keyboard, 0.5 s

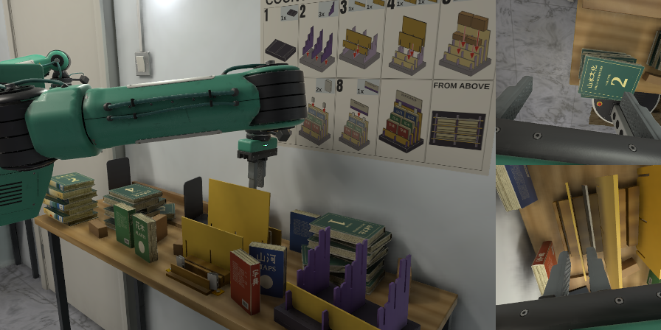R 21 302 1031, -4 100 -2, -64 -4 -77, 21. L -637 187 1415, 1 100 1, 73 0 -69, 110. Base. Camera 1283, 0 24 97, 100 1 0

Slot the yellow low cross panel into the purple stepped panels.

R> d4 f53 w2
